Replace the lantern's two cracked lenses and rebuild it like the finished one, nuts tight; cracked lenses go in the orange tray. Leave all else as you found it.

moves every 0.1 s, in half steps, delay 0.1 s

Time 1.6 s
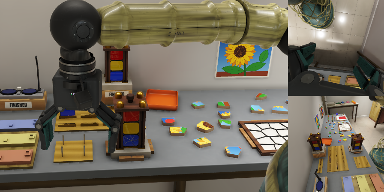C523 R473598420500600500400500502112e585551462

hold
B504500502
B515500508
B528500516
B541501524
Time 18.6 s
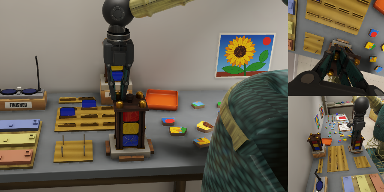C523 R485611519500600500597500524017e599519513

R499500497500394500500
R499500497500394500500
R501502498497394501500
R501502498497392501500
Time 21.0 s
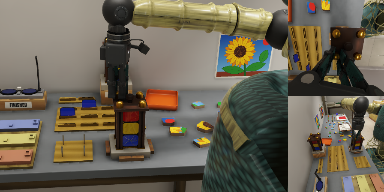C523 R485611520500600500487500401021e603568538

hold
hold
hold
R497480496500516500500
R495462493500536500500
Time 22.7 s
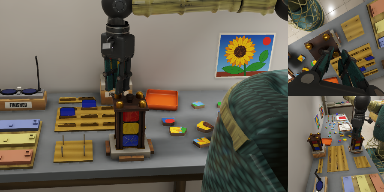C523 R485606519500600500425500566025e604546530

R501498498500608500500
R500500500500606500500
R500500500500606500500
R500500500500606500500
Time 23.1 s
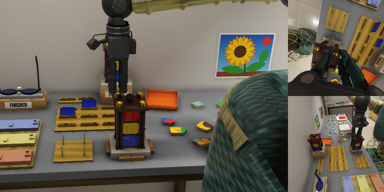C523 R485606519500600500496500600025e604537526

R500498500500606500500
R500498500500606500500
R502498501500608500500
R502500501500608500500
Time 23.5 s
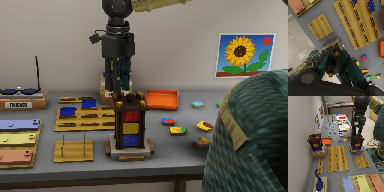C523 R485606519500600500569500572025e602526519

R500500500501608498500
R500500500501606498500
R500498500502606501500
R500498500502608501500
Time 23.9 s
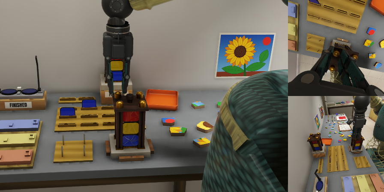C523 R484607519500600500600500500025e599515509

R502498501500608500500
R499500502500606500500e470452434
R500500500500606500500
R500498500500608500500
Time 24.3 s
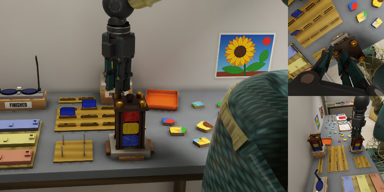C523 R485607519500600500569500428025e594504496

R502498501500608500500
R502500501501602498500
R500512500501580498500e472486466
R498526499500552500500e486504497
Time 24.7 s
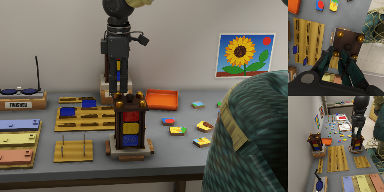C523 R485607519500600500499500400025e585496481

R501528503500526500500e493508505
R502518501e495504502
hold
R501502498500500500500
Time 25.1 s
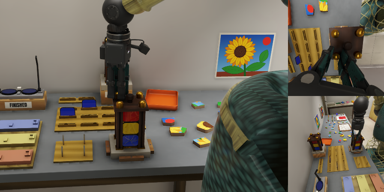C523 R485611519500600500481500402025e583497481

hold
R500500500
hold
hold
R498498499500500500483
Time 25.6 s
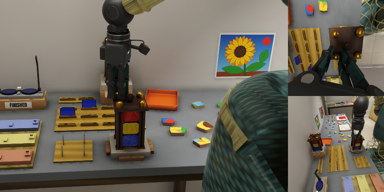C523 R485612519500600500481500402025e583497481

hold
hold
hold
R500500500500494500500
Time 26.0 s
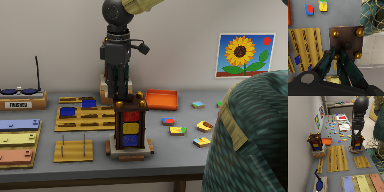C523 R484611519500600500481500402017e583497481

R498500499500460500500
R498500499500420500500
R498500499499400502500
R498500499497394501500
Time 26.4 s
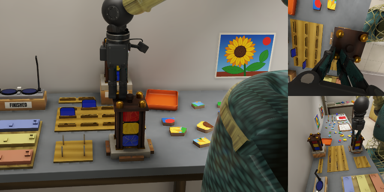C523 R485611519501600501511501401017e586499487

R498500499497394501500
R498500499497394501500
R499500497497396501500
R499500497497396501500e526548555
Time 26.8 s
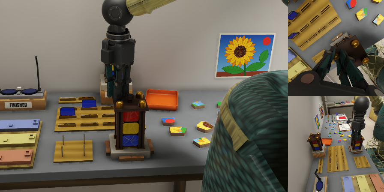C523 R485611519501600501578500438017e594509502

R497500496497396501500
R497500496499396502500
R498498499497420501500
R498496499497448501500
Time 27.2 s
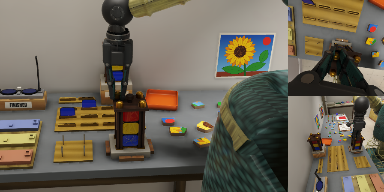C523 R485611519500600501599499511017e599519513

R497496496499474502500
hold
hold
R496498498500484500500
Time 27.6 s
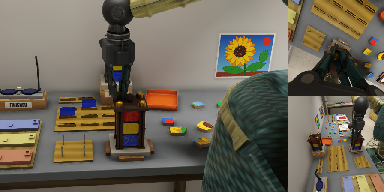C523 R485611519500600500594500535017e600523516

R498500499499464502500
R499502497499438502500
R499502497499414502500
R497502496500404500500
